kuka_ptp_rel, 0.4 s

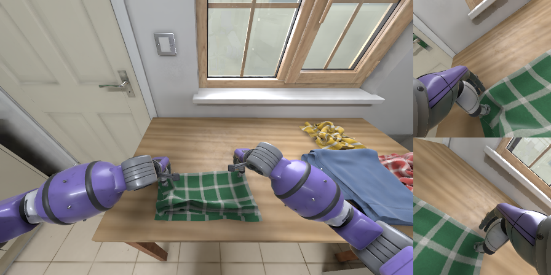R joints 54 36 -44 116 20 -82 47, 497 -129 829, -1 0 -100, 100 5 -1, 35, tips 15 22 124, 21 72 126, 4 72 125, -12 72 122. L joints 69 51 -68 124 22 -81 75, 458 156 828, -2 0 -100, -99 -10 2, 35, tips 15 -22 124, 21 -72 126, 4 -72 126, -13 -73 122. Torso joints 424. Base. Head 0 43. Camera 172 0 1311, 73 0 -68, 0 -100 0

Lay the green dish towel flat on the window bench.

R: PTP_REL {A1 -0.76, A2 -0.17, A3 -0.29, A4 -1.03, A5 -0.80, A6 1.42, A7 -0.03}
R: GRIP(35.4)
L: PTP_REL {A1 -1.00, A2 -0.31, A3 -0.42, A4 -1.00, A5 -1.27, A6 1.10, A7 0.22}
L: GRIP(35.7)
